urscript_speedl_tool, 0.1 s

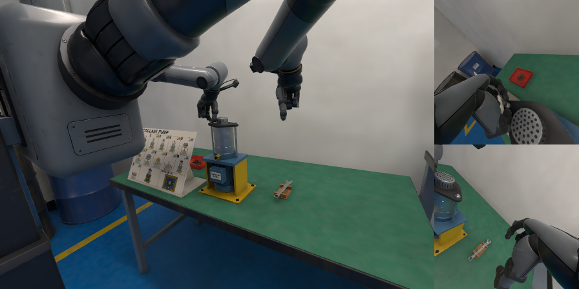R 211 106 657, 0 100 0, 40 0 92, 39, tips 17 8 115, 27 84 117, 6 43 75, -13 40 67. L -40 144 873, 0 100 0, 52 0 -85, 8, tips 17 -29 108, 25 -63 109, 6 -43 74, -13 -40 67. Base. Camera 456, -2 27 96, 100 8 0

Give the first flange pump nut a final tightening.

speedl(in_tool([0.000, 0.000, 0.000, 0.00, 0.00, 0.00]), a=5) # right
rq_move(152) # right
set_thumb([0.000, 0.000, 0.000]) # right
set_index([0.000, 0.000, 0.000]) # right
set_middle([0.000, 0.000, 0.000]) # right
set_ring([0.000, 0.000, 0.000]) # right
speedl(in_tool([0.001, 0.000, 0.019, 0.00, 0.00, 0.00]), a=5) # left
rq_move(234) # left
set_thumb([-0.004, -0.002, -0.010]) # left
set_index([0.000, 0.000, 0.000]) # left
set_middle([0.000, 0.000, 0.000]) # left
set_ring([0.000, 0.000, 0.000]) # left
set_base([0.000, 0.000, 0.00])
